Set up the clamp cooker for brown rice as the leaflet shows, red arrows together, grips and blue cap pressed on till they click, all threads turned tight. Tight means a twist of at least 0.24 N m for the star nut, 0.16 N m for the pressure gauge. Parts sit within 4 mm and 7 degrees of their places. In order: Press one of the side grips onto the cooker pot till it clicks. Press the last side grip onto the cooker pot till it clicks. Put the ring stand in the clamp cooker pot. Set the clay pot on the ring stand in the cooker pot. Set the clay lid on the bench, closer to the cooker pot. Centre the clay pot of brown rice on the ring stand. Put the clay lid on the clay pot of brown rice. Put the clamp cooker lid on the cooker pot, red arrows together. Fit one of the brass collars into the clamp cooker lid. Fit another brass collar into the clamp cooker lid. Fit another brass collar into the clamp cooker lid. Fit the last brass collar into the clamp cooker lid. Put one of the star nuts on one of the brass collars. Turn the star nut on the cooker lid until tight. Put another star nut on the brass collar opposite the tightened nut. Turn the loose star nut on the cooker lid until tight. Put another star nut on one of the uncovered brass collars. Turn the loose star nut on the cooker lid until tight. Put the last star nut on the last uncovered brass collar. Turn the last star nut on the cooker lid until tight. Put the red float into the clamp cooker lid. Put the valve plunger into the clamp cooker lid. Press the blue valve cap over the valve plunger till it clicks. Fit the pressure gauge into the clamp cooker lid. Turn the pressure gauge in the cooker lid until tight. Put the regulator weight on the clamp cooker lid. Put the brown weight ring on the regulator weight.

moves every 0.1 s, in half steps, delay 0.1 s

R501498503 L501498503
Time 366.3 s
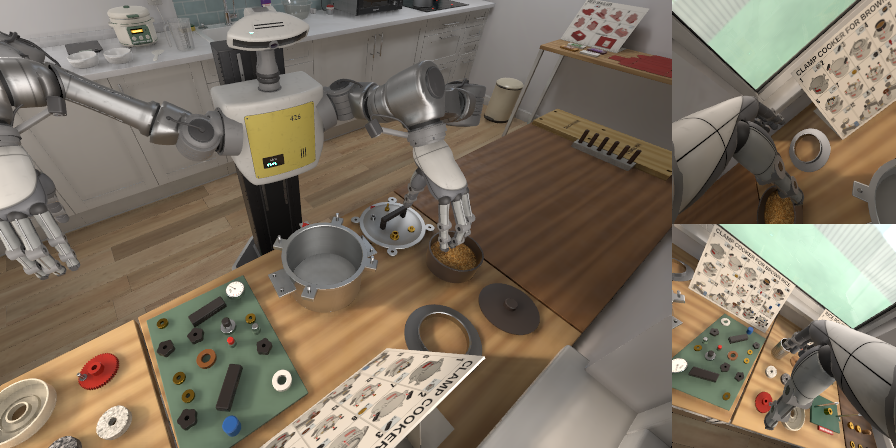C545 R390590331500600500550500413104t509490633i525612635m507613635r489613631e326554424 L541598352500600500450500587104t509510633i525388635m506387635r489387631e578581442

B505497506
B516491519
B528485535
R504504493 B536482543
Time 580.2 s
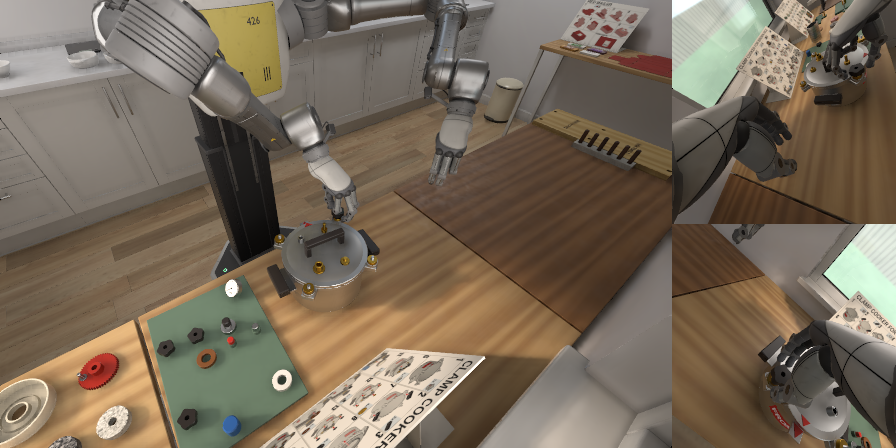C545 R501632397499600499583500444040t514522634i526579635m507579635r489543570e435525355 L564614411500600500530500595032t515473635i526426636m507425636r489457571e573536519

R494498499503384499500e428490464
R496498500503384499500
R496498500503384499500
R496498498503384499500
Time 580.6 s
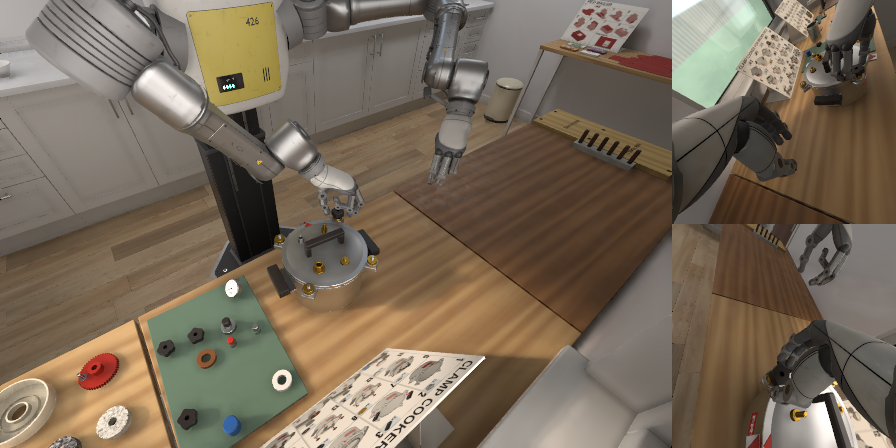C545 R501632397500600499597501523040t514522634i526579635m507579635r489543571e425523350 L564614411500600500530500595032t515473635i526426636m507425636r489457571e573536519

R495498497502384501500
R496498498502384501500
R496498498502386501500e553536519
R497498501502386501500t500501500i500499500m500499500
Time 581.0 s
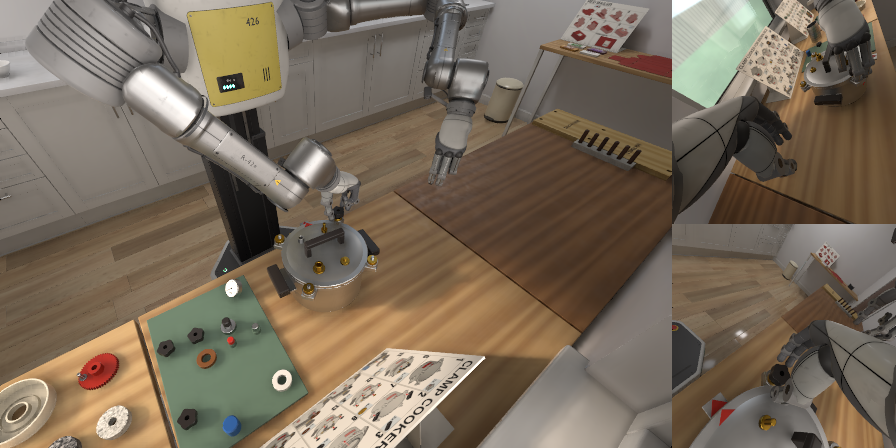C545 R501632396501600499549500587040t514522634i526579635m507579635r489543571e430527352 L564614411500600500530500595032t515473635i526426636m507425636r489457571e573536519

R497500501501384503500t501505500i500496500m500495500
R497500501499388502500t501508500i500492500m500492500
R497498501499422502500m500495500
R497498501499466502500i500495500m500495500
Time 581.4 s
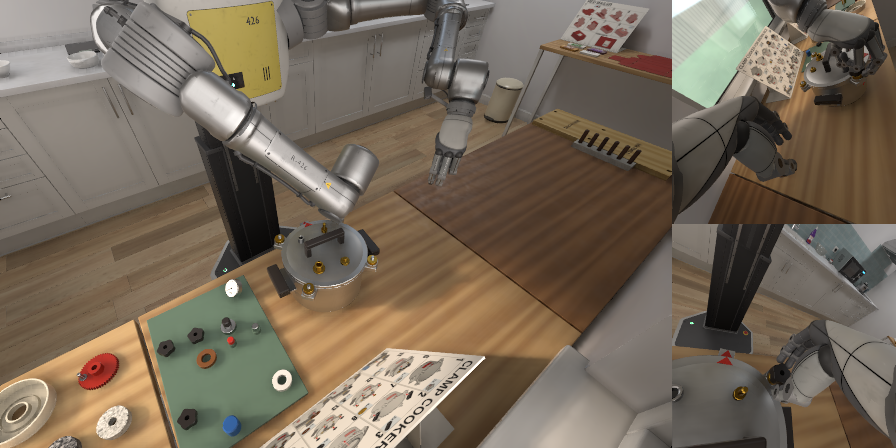C545 R501632396501600500472500596030t515527634i526573635m507573635r489543571e444532360 L564614411500600500530500595032t515473635i526426636m507425636r489457571e573536519

Rt500504499i500498499m500498499
Rt501517495i499493498m499493497r500500498
Rt503529490i498487496m499487495r500500497
R497498501t504534487i498484495m499484493r500500497
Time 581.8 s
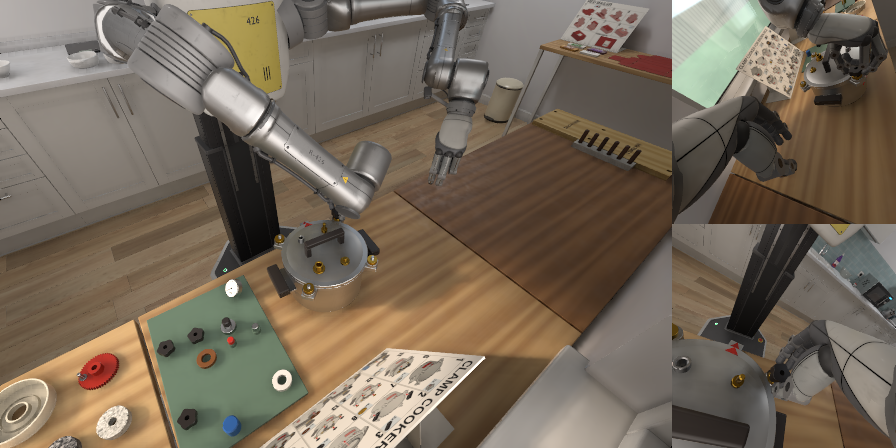C545 R501632396500600500465500594028t515528634i526572635m507572635r489543571e445532360 L564613411500600500530500595032t515473635i526426636m507425636r489457571e573536519

Rt503533488i498483495r500500497
R496498503500502500500t503532488r500500497
R496498503500532500500t503532488m500485494r500500497
R497498501500570500500t503533487r500501497e453488468
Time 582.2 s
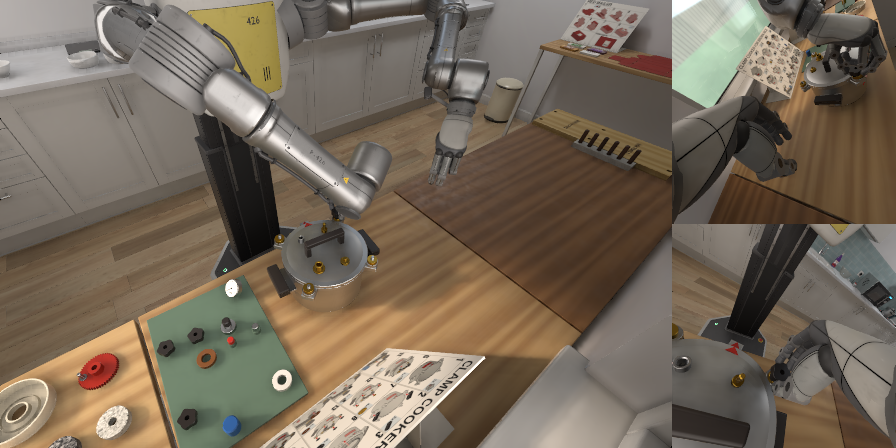C545 R501632396500600500468500595025t515530634i527571635m506570634r489544566e443532359 L564614411500600500530500595032t515473635i526426636m507425636r489457571e573536519

R496498500500592500500t503533487r500501497
R496496500501598498500t503533487r500501497
R497496501501600498500t503533488r500501497
R496498503501602498500t503533487
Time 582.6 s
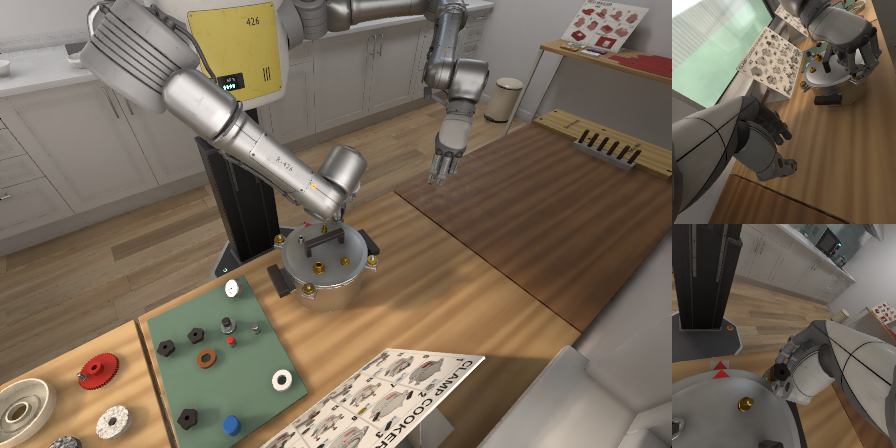C545 R501632396499600499531501595024t515530634i527571635m506570635r489545562e430528352 L564613411500600500530500595032t515473635i526426636m507425636r489457571e573536519

R496496503501600498500t503533487r500501499
R497496501501600498500t503533487i496484495r500501499
R499496502501598498500t503533487
R499496502499600497500t503533487
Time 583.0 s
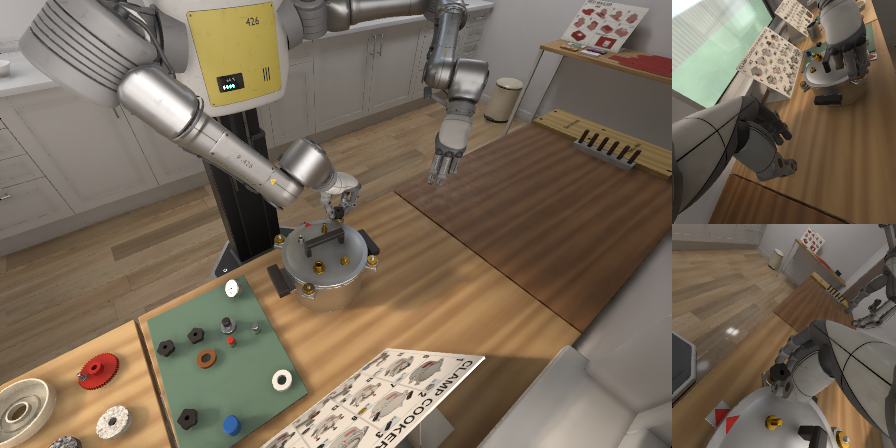C545 R501632396499600500586501551024t515530634i526570635m506570635r489546560e424524350 L564613411500600500530500595032t515473635i526426636m507425636r489457571e573536519

R499496502498600499500t503533487
R499496502498598499500t503533487e540504519
R499496502498568499500t503533487m500486495
R497496501498530499500t503533487
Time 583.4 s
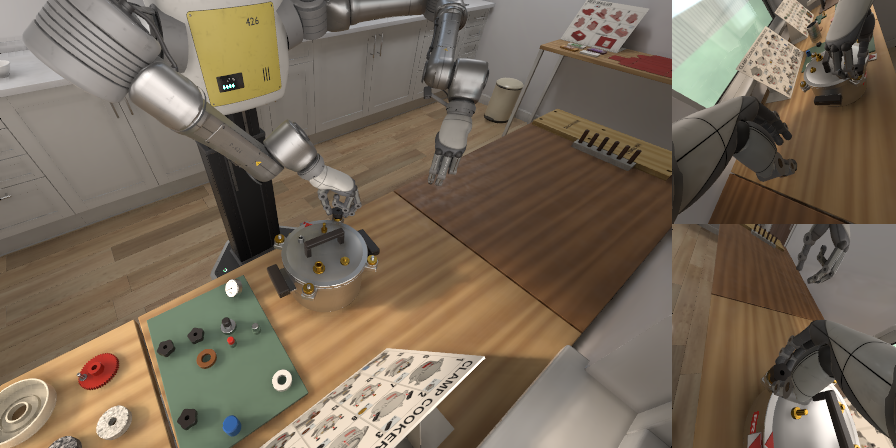C545 R501632397500600501599501486024t515530634i526570635m506571635r489546560e429524352 L564613411500600500530500595032t515473635i526426636m507425636r489457571e573536519

R498498499498508499500t503533487
Rt503533487
Rt503533487
Rt503533487
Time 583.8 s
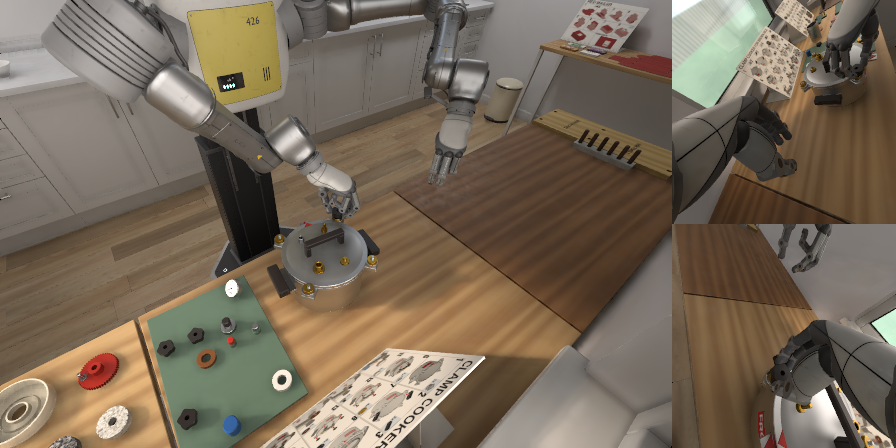C545 R500632397500600500598500480024t515530634i526570635m507571635r489546560e430524352 L564613411500600500530500595032t515473635i526426636m507425636r489457571e573536519

Rt503533488
Rt503533488
Rt503533487
R498498499500502500500t503533487
R498498499500526500500t502533487
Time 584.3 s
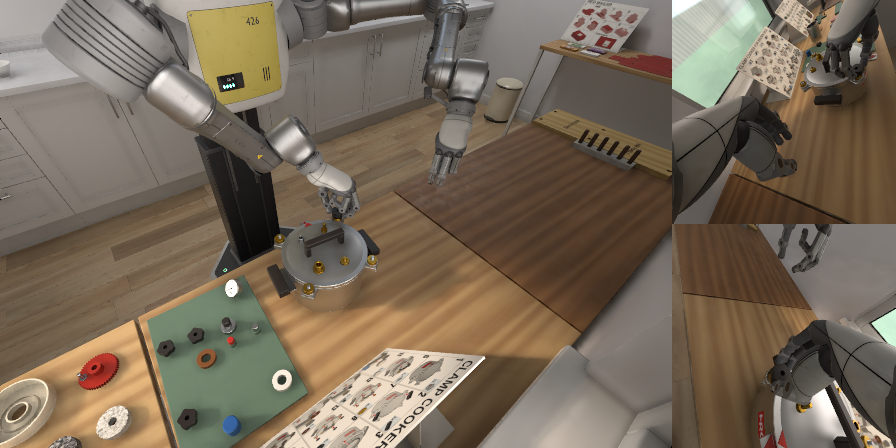C545 R500632397500600500598500480024t515530634i526570635m507571635r489546560e430524352 L564614411500600500530500595032t515473635i526426636m507425636r489457571e573536519

R498498499500560500500t502533487e541506522
R498498499500558500500t502533487
R498498499498532499500t502533487
Rt502533487m499485494
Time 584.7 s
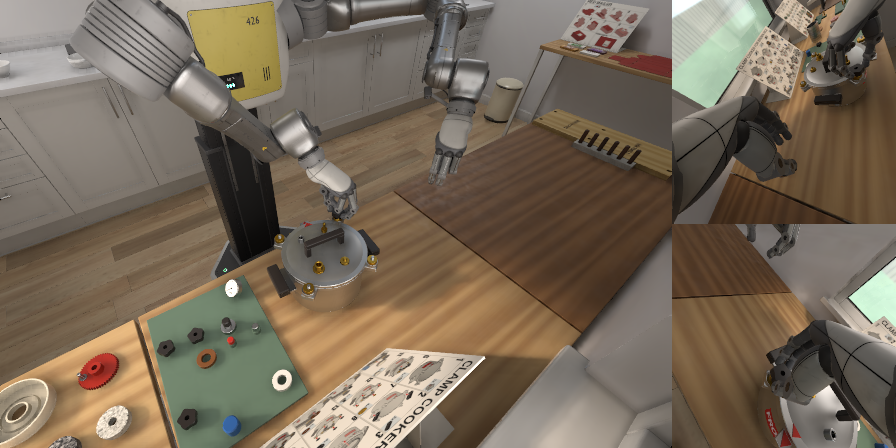C545 R501632397500600500587500450024t515529634i526569635m507571635r489546560e435526355 L564614412500600500530500595032t515473635i526426636m507425636r489457571e573536519

Rt502533487
Rt502533487
Rt502533487
Rt502533487
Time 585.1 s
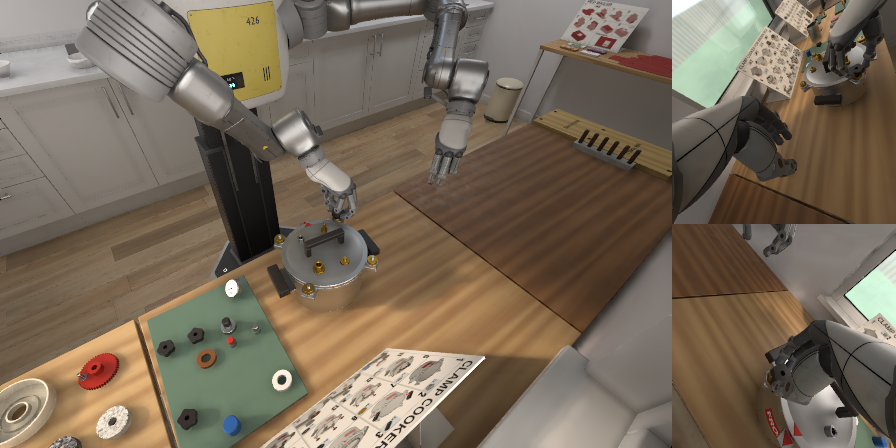C545 R501632397500600500586500450024t515530634i526569635m507571635r489546560e436526355 L564614411500600500530500595032t515473635i526426636m507425636r489457571e573536519

Rt502533487
Rt502533487
R498498499500504500500t502533487
R498498499500524500500t502533487
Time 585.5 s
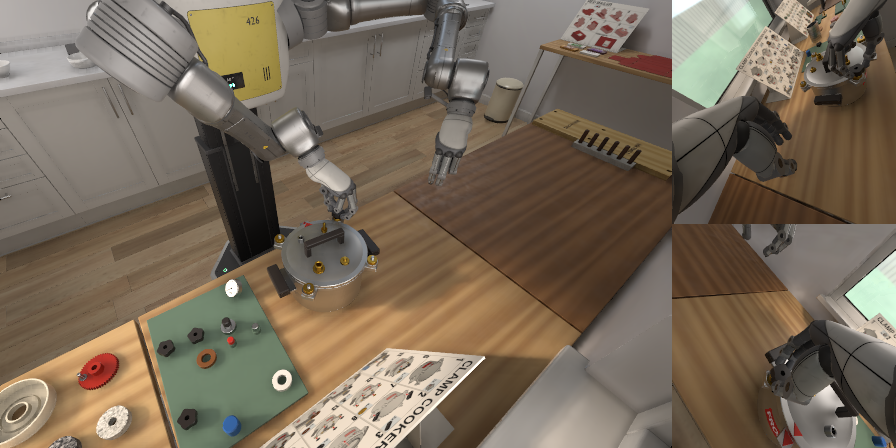C545 R501632397500600500586500450024t515530634i526569635m507571635r489546560e436526355 L564614411500600500530500595032t515473635i526426636m507425636r489457571e573536519

R498498499500542500500t502533487e531502519
R496498498500536500500t502533487
Rt502533487
Rt502533487
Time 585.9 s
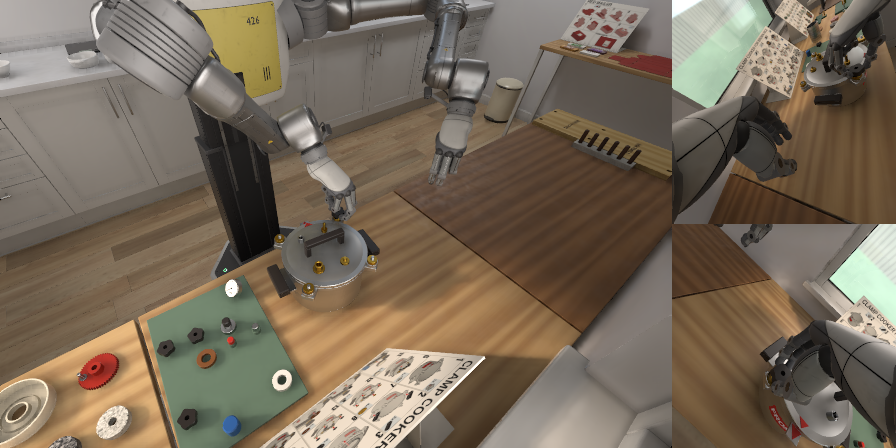C545 R501632397500600500574500433024t515529634i526569635m507571635r489546560e440526358 L564614412500600500530500595032t515473635i526426636m507425636r489457571e573536519

Rt502533487
Rt502533487
Rt502533487
Rt502533487
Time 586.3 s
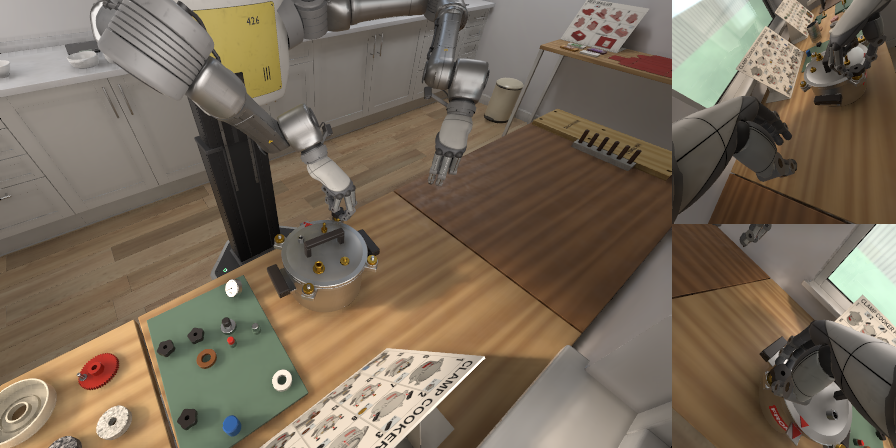C545 R501632397500600500574500433024t515530634i526569635m507571635r489546560e440526358 L564614411500600500530500595032t515473635i526426636m507425636r489457571e573536519

Rt502533487
R496498498500504500500t502533487m500484493
R496498498500518500500t502533487
R496498498500536500500t502533487
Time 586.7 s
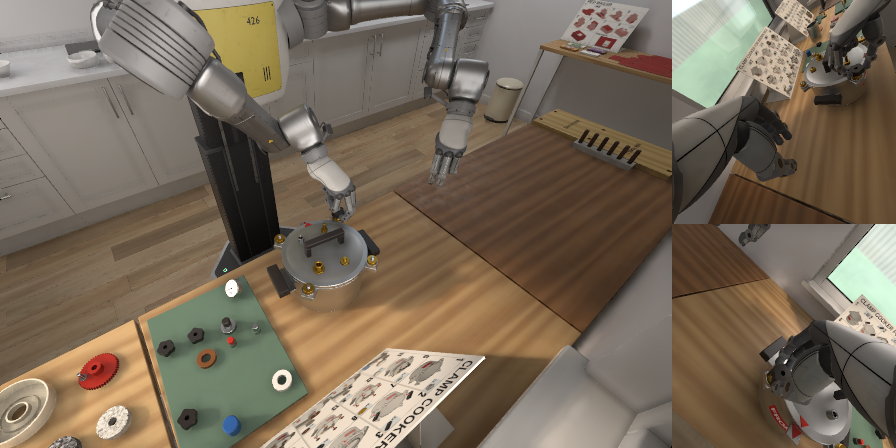C545 R501632397500600500571500430025t515529634i526569635m508571635r489546560e441527358 L564614411500600500530500595032t515473635i526426636m507425636r489457571e573536519

R496498498500532500500t502533487
Rt502533487m498484493
Rt502533487
R495498497t502533487i497486495
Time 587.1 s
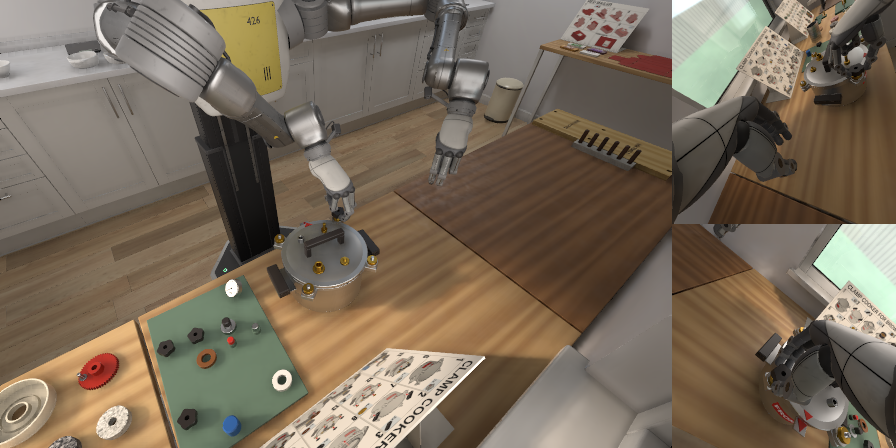C545 R501632397500600500561500421024t515530634i526569635m508572635r489546560e443528360 L564614412500600500530500595032t515473635i526426636m507425636r489457571e573536519

Rt501528490i497488496m499486494
Rt500512497i499495499m499494498
Rt500499500i500501500m500500501
Rm500501500
Ri500501500
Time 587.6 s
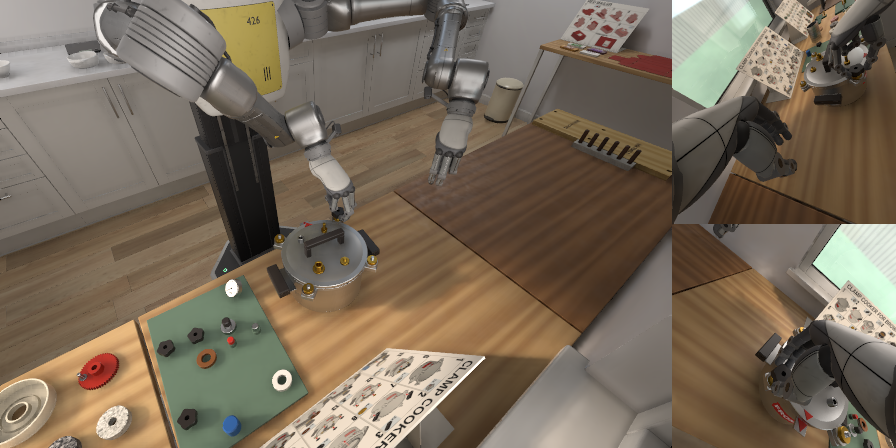C545 R501632397500600500561500421026t515528634i527569635m508573636r489546560e443528360 L564614411500600500530500595032t515473635i526426636m507425636r489457571e573536519

Rt500501500m500501500
Rt500499500i500501500m500502500
Rt499496500i499506500m500506500r500499502
Rt499494499i499509499r500499506
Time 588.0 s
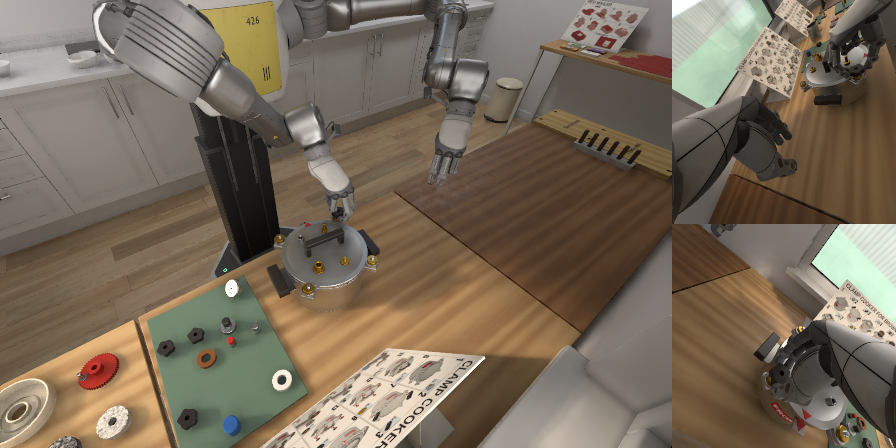C545 R501632396500600500561500420031t514526634i527572636m508575636r489546560e443528360 L564614411500600500530500595032t515473635i526426636m507425636r489457571e573536519

Rt499496500i499507500m499503500r500498508
Rt500499500i500503500m499501500r500498507
Rr500499505
Ri500499500
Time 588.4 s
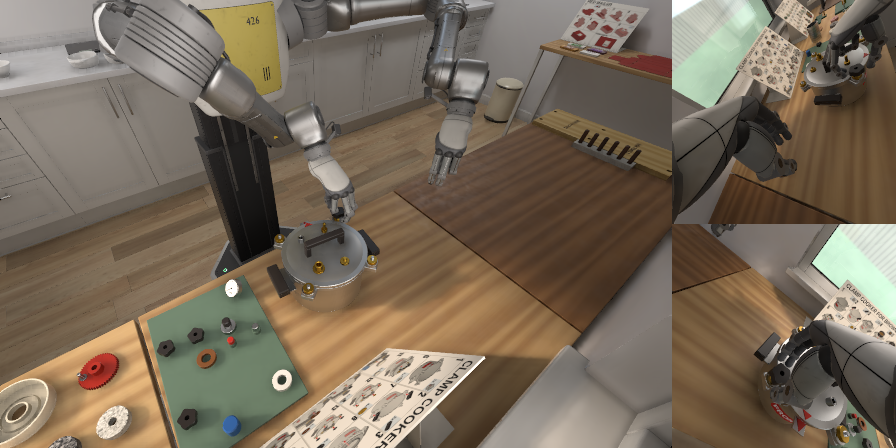C545 R501632396500600500561500421042t514521634i526580635m507579636r489544568e443528360 L564614411500600500530500595032t515473635i526426636m507425636r489457571e573536519

Rt500501500r500500502
hold
hold
R497480501e498480504
R497458501e494462506
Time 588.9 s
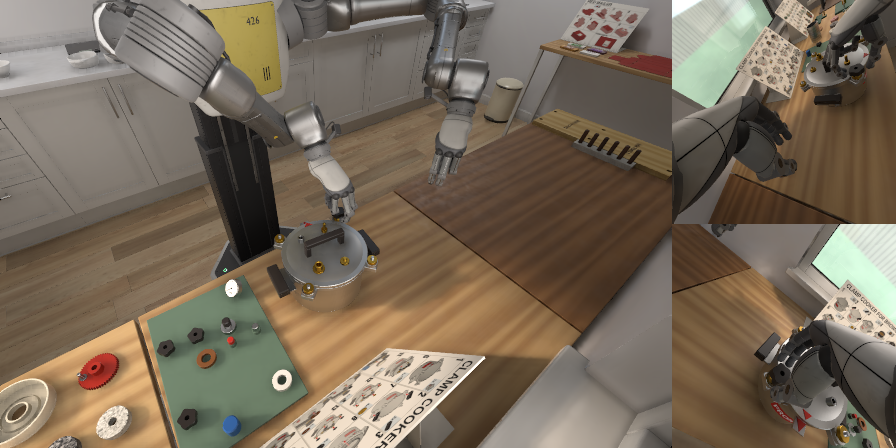C545 R501631396500600500561500421040t514522634i526579635m507579636r489543571e443526360 L564614411500600500530500595032t515473635i526426636m507425636r489457571e573536519

R497432501e486442506
R497416501e478428507
R496402500e472418510
R497398501e467416512
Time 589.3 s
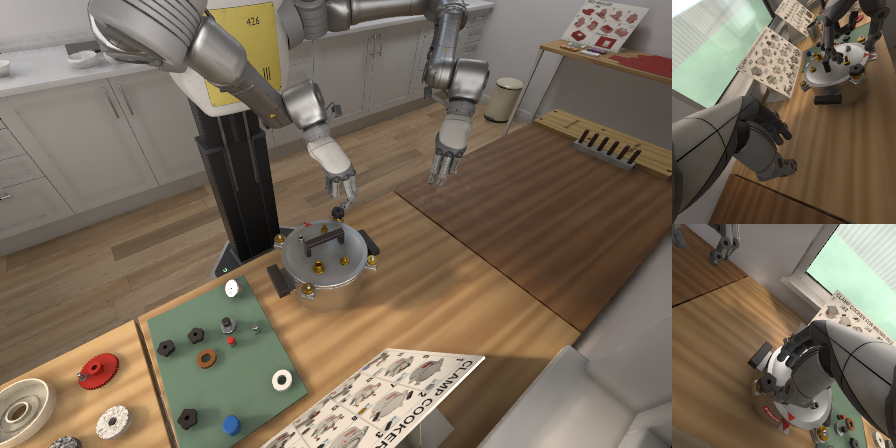C545 R501618396500600500561500421040t514522634i526579635m507579636r489543571e440516361 L564614411500600500530500595032t515473635i526426636m507425636r489457571e573536519

R497400501e465420515
R497408501e465430515
R497428501e472446515
R497450501
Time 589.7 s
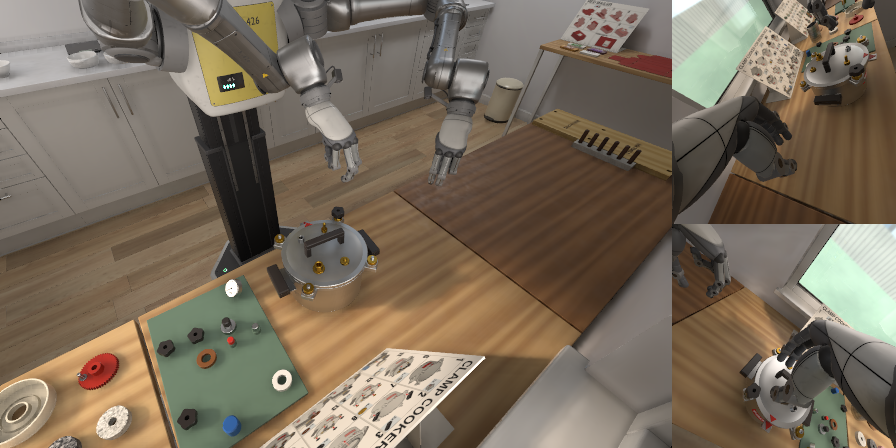C545 R501598396500600500561500421040t514522634i526579635m507579636r489543571e433499364 L564614411500600500530500595032t515473635i526426636m507425636r489457571e573536519

R497474501
hold
R496498498
hold
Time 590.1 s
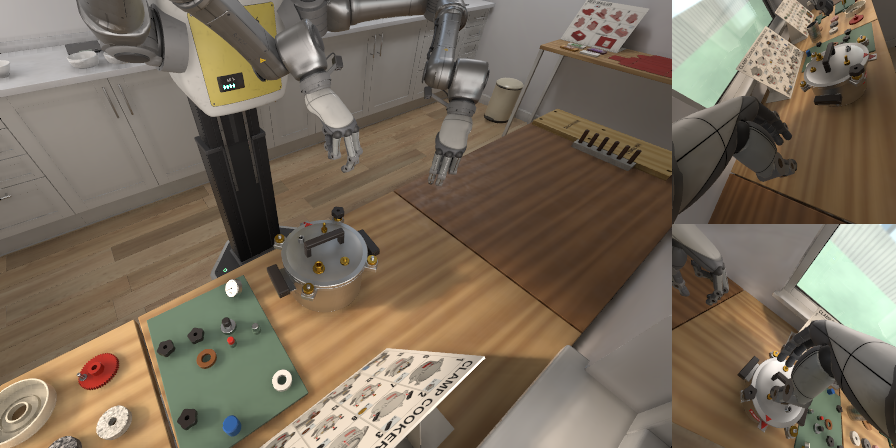C545 R501593396500600500561500421040t514522634i526579635m507579636r489543571e430494365 L564614411500600500530500595032t515473635i526426636m507425636r489457571e573536519

R497498501
hold
hold
L496496500
hold
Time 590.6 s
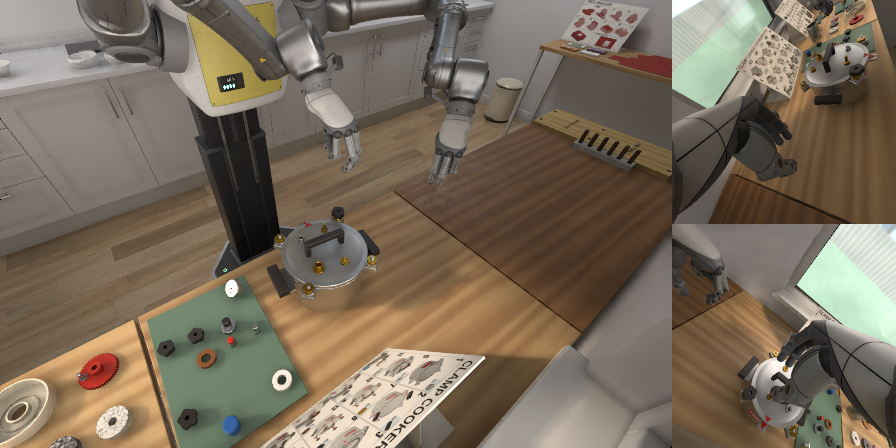C545 R501593397500600500561500421040t514522634i526579635m507579636r489543571e430494365 L564613411500600500530500595032t515473635i526426636m507425636r489457571e573536519

hold
hold
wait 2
R497498501501496503500e498514490
R499498502502492508500e495526479
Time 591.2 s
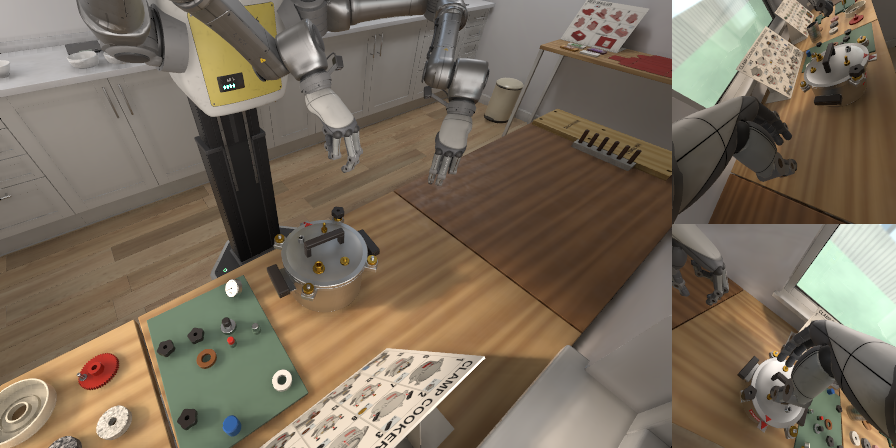C545 R501593397499600500561501421040t514522634i526579635m507579636r489543571e430495365 L564613411500600500530500595032t515473635i526426636m507425636r489457571e573536519

R500498500504488509500e490536472
R501498498503484511500e487544466
R498494495505482512500e481552463
R497492489509480514500e474560459
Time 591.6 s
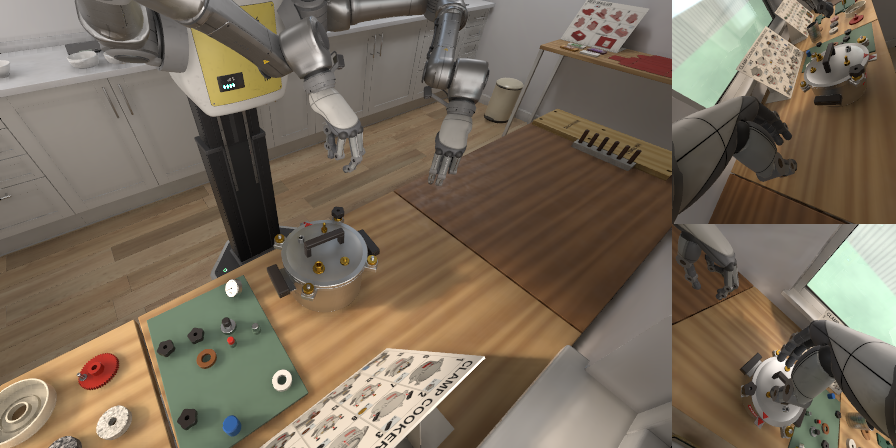C545 R501593396491600503569508428040t514522634i526579635m507579636r489543571e427503358 L564613411500600500530500595032t515473635i526426636m507425636r489457571e573536519

R495492484509476516500e466568453
R491490475509472516500e464576453
R484490466512468516500e453584452
R478490457514466516500e447588456
